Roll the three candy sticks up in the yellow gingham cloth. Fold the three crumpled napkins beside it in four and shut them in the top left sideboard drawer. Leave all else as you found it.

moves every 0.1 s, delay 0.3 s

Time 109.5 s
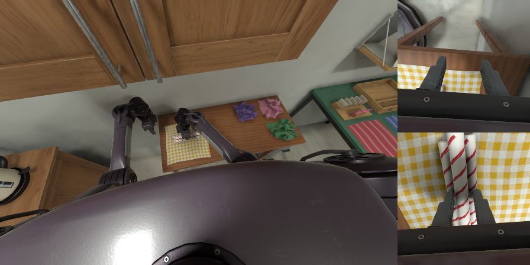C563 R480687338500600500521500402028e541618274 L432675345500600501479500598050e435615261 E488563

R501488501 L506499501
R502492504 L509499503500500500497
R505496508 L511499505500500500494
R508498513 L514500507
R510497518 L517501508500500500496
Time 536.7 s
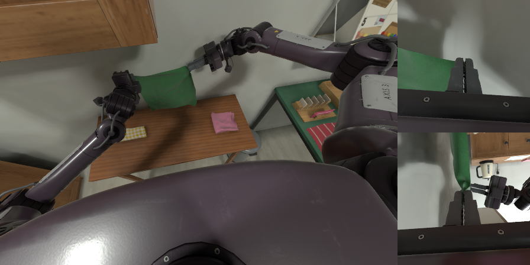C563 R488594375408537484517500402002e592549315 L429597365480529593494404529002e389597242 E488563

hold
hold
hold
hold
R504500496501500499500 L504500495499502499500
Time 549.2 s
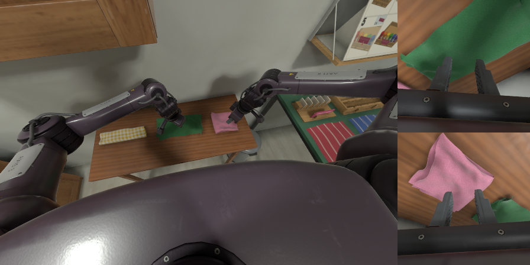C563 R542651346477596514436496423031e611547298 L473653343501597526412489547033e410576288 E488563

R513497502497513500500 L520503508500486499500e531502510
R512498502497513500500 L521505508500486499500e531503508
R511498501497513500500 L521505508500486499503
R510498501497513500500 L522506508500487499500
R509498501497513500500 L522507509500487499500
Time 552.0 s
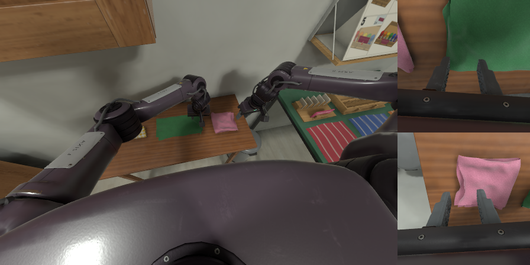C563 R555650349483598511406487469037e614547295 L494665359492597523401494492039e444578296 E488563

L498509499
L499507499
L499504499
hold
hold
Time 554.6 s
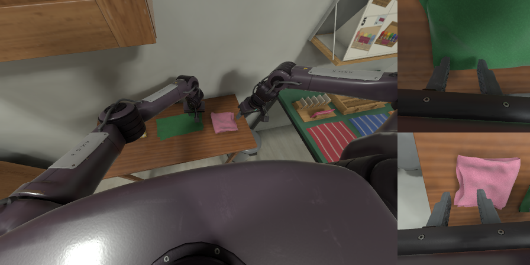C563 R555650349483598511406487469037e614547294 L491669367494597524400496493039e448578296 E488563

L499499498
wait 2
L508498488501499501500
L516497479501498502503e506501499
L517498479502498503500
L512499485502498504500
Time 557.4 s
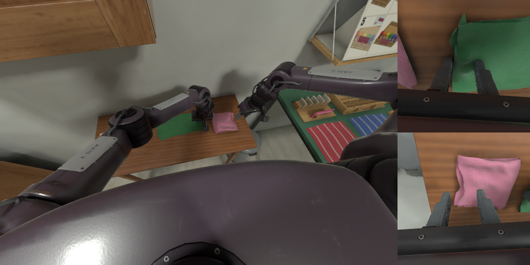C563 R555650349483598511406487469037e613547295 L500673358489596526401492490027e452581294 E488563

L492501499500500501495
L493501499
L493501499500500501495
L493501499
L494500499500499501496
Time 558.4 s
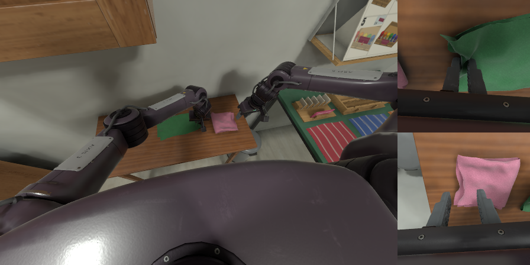C563 R555650349483598511406487469037e614547295 L496673358489596526401491489007e449581294 E488563

L496501498
hold
hold
hold
L496494498500500498500
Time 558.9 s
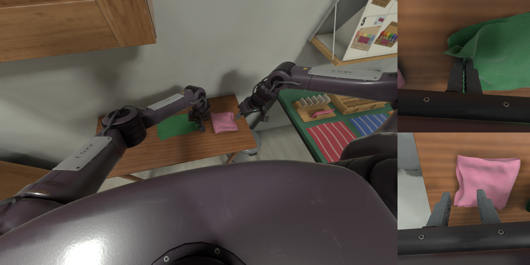C563 R555650349483598511406487469037e614547295 L495673357489596526401491489002e448582294 E488563

L493487498500500497500
L491481498501500496500
L491479496501500495500
L488479496501500494500e472493501
L487480496501500495500
L490487497500500497500
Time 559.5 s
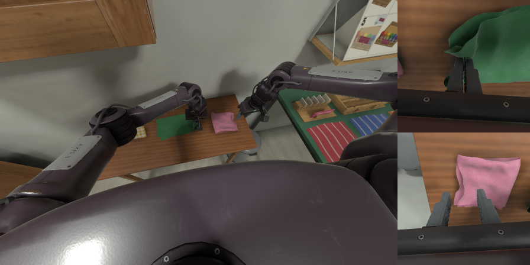C563 R555650349483598511406487469037e614547294 L493668357494596527401496489002e441581294 E488563

hold
hold
hold
hold
hold
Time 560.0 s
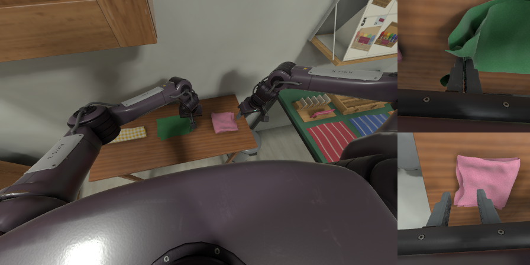C563 R555650349483598511406487469037e614547294 L489661356499596527401502489002e429579294 E488563

hold
L499500499
hold
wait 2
L489491497501500497500
L479483494501500494500
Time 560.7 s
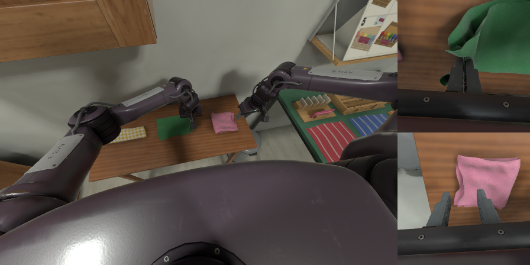C563 R555650349483598511406487469037e614547294 L489662356499596527401502489002e429579294 E488563

L472482493501500493500
L470485493501500494500
L469489492501500494500
L469492492501500493500
L468496492501500493500e465496479
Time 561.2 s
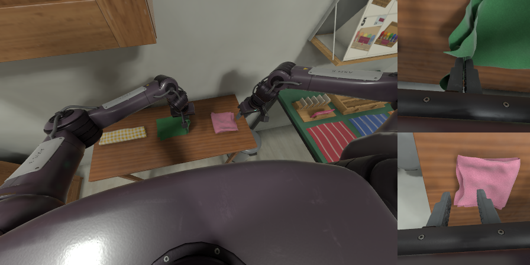C563 R555650349483598511406487469037e614547295 L478655354508595529401511489002e413578289 E488563

L467500492501500493500
L468504492501500493500
L470507492501500493500
L473510494501500494500
L477513494501500494500
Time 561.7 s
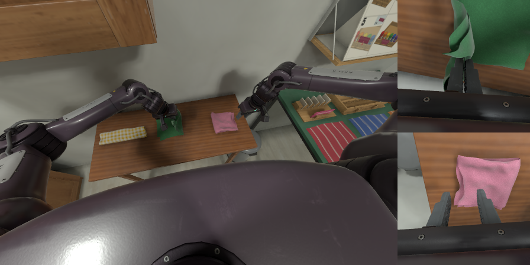C563 R555650349483598511406487469037e614547294 L461654349520593531404524490002e394577276 E488563

L487508496
L495502498
hold
hold
hold
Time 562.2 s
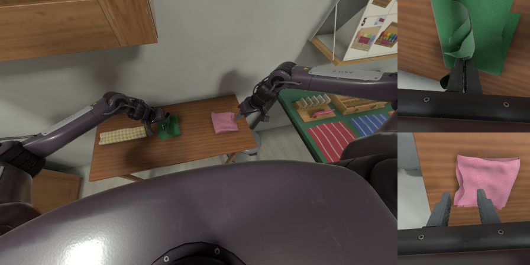C563 R556649349483598511406487469037e614547295 L452658348527591532406532490002e388578268 E488563

hold
L493507497501500497500
L487515496501500495500
L485518496501500495500
L489516497501500495500
L492515498501500495500
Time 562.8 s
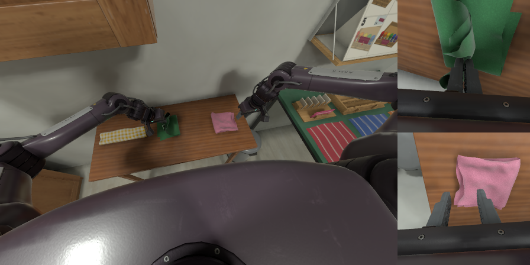C563 R555650349483598511406487469037e614547294 L451659347529590532406533490002e387579266 E488563

L496514498501500496500
L498508498
L499502498500500499500
hold
hold
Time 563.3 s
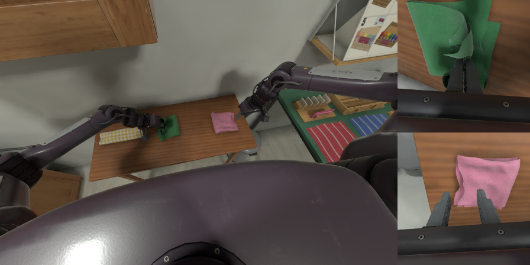C563 R556649349483598511406487469037e614547295 L446669346537587533410542491002e386582261 E488563

hold
hold
L501499500
hold
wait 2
L499499499500500503506
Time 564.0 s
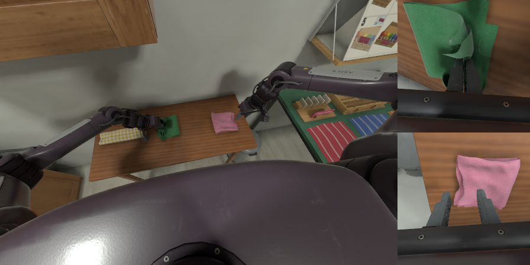C563 R556650349483598511406487469037e614547295 L446669346537587533410542491002e386582261 E488563

L499498499499500506512
L499499499499500507500
L498500499499500507516
L498500498499500507500
L498499498499500506508e504496510
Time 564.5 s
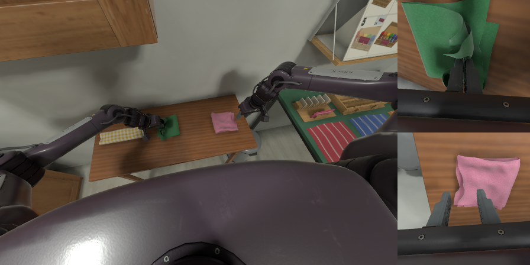C563 R556649349483598511406487469037e614547295 L445669346532589532408537490002e386582262 E488563

L498500498499500506500
L497500499499500507500
L497500498499500507500
L495500498499500507500
L493500498499500507500
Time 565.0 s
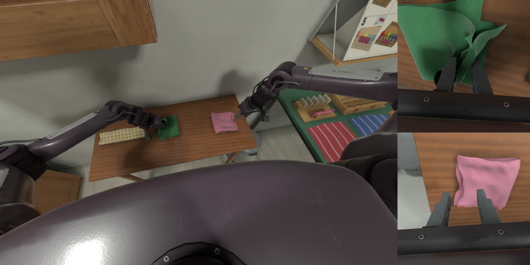C563 R556649349483598511406487469037e614547295 L444669346519593530403524490022e388580267 E488563

L492500497499500508500
L490501497499500508500
L489500497499500507500
L487500497499500507500
L487500497499500507500
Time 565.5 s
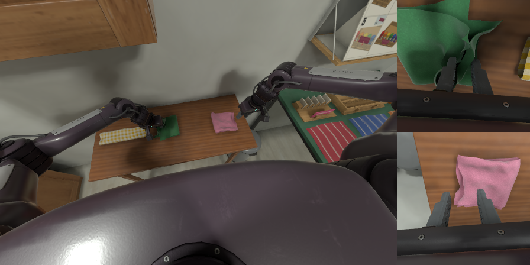C563 R556649349483598511406487469037e614547294 L440670345506596529401509489022e390580270 E488563

L492500498
L497499499500500501500
hold
L500500498
hold
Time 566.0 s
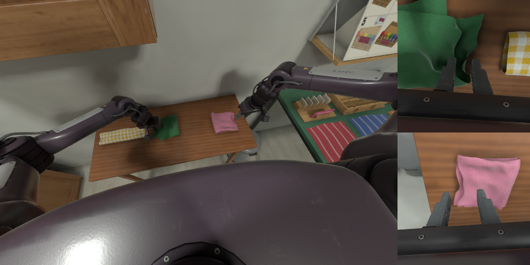C563 R556649349483598511406487469037e614547294 L436670345497596527401500489022e391579271 E488563

L500498499500500500503
L498490499
L497482498500500500504
L497480498
L499481499500500500508
L502483500499499500500
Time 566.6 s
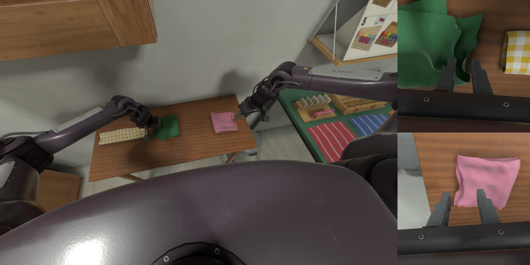C563 R556649349483598511406487469037e614547294 L435667344497596527401500489022e390578271 E488563

L504484500497498500504e506493511
L509485502496497499500e510493515
L514486504496497499504
L520487505497498500500
L523487506497497500504e521493523
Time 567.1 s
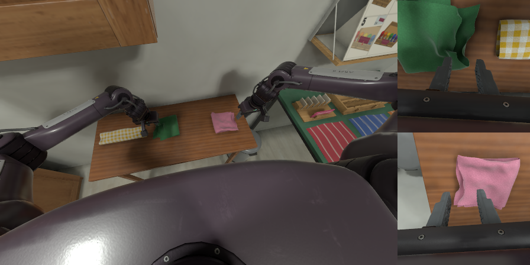C563 R556649349483598511406487469037e614547295 L436658345497597524401500487034e391574274 E488563

L527489508496497500500e524485527
L531490509496498499504e529481530
L535491510496498499500e533480529
L534491510497497500500e535485525
L521494506
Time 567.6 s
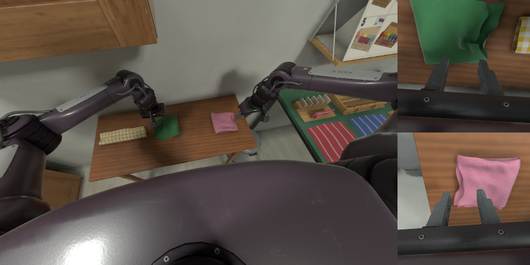C563 R556650349483598511406487469037e614548295 L449652349497598517402500482046e402568287 E488563

hold
L499499499
hold
R497499499500500500503 L500501499
R485501501499501498500 L501506499499500500500
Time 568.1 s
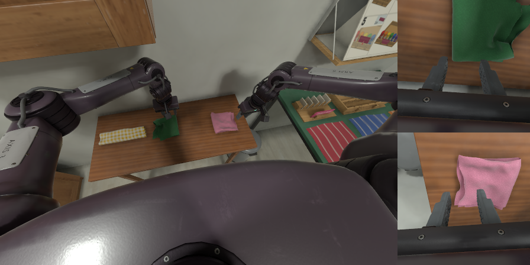C563 R555650349483598511406487469037e614547294 L460649352496599514402499479046e410564293 E488563

R471504503499503495506e474497531 L501512498498500501500
R465506505499504493500 L501515497498500501500
R466508505499504493509 L501516497498500501500
R469510503499504494500 L501515497498500501500
R471512502499503495500 L503513497498500501500
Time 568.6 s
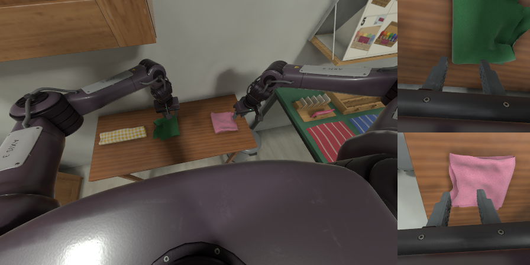C563 R549651350487599510405490471037e608547301 L461652353496599512402499479046e412566294 E488563

R473514503500503495500 L503514497
R475518503500503496500 L502515497499500501500
R476523503500503496500e462513517 L501514497498499501500
R478524503500502496500e463513514 L502513498498499501500
R486514501500501498500 L502508498
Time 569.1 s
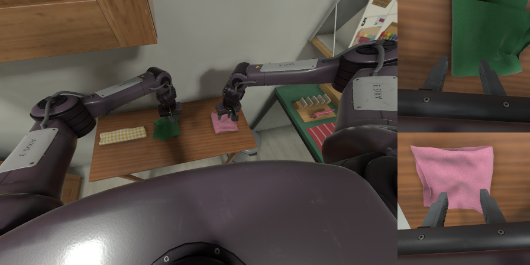C563 R531659353500600509402501479046e586552318 L462662351494599508402496479046e419570294 E488563

hold
L500498498
hold
hold
hold
